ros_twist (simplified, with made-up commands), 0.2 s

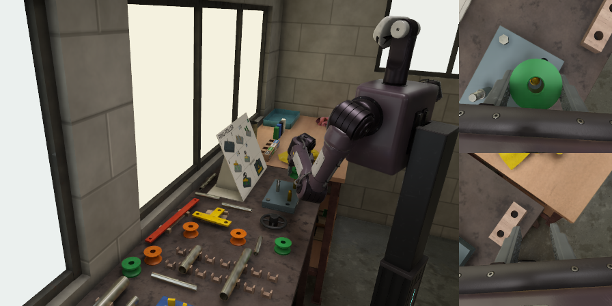R 407 -382 182, 43 -19 -88, -42 -91 -1, 39. L 465 -127 113, 33 -28 -90, -66 -75 -1, 59. Base. Camera -395 1213 822, 65 -66 -37, -70 -71 4

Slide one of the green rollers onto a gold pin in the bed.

right_twist: {linear: {x: 0.000, y: 0.000, z: 0.000}, angular: {x: 0.00, y: 0.00, z: 0.00}}
right_gripper: {position: 0.039}
left_twist: {linear: {x: -0.001, y: -0.019, z: -0.016}, angular: {x: 0.00, y: 0.00, z: -0.07}}
left_gripper: {position: 0.049}
cmd_vel: {linear: {x: 0.000, y: 0.000}, angular: {z: 0.00}}
